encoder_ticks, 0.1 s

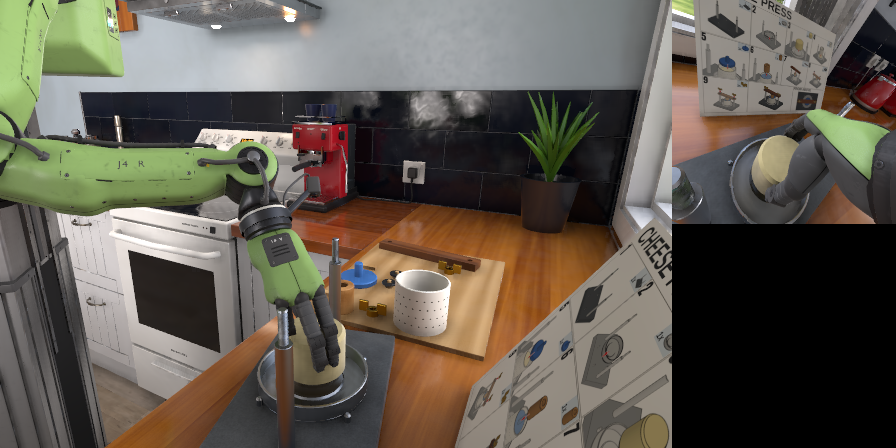R joints -8 38 98 -80 96, 409 -468 93, 18 3 -98, 11 -99 0, 72, tips 15 6 124, 24 93 125, 6 92 125, -10 43 56. Torso joints 940. Base. Camera 323 -895 373, 25 92 -29, 97 -26 1
1961,2475,3165,1140,3137,72,15,6,124,24,93,125,6,92,125,-10,43,56,940,0,0,2048

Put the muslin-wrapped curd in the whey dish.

1956,2473,3152,1171,3122,57,15,16,124,23,88,126,6,86,125,-10,43,56,940,0,0,2048
